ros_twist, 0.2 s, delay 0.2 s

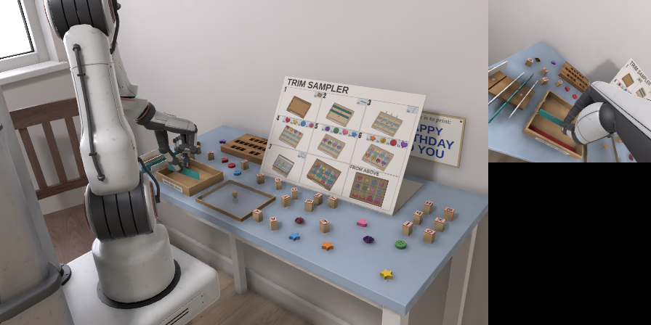R 422 293 58, 1 -10 -99, 99 -15 3, 0, tips 22 57 176, 23 75 178, 9 64 89, -14 62 80, -32 60 72. Base. Camera -289 -693 623, 63 64 -43, 68 -73 -8

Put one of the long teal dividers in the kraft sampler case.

twist: {linear: {x: -0.004, y: 0.002, z: -0.010}, angular: {x: 0.13, y: 0.00, z: 0.03}}
gripper: {position: 0.000}
thumb: {thumb_x: 0.000, thumb_y: 0.000, thumb_z: 0.000}
index: {index_x: 0.000, index_y: 0.000, index_z: 0.000}
middle: {middle_x: 0.000, middle_y: 0.000, middle_z: 0.000}
ring: {ring_x: 0.000, ring_y: 0.000, ring_z: 0.000}
little: {little_x: 0.000, little_y: 0.000, little_z: 0.000}
cmd_vel: {linear: {x: 0.000, y: 0.000}, angular: {z: 0.00}}
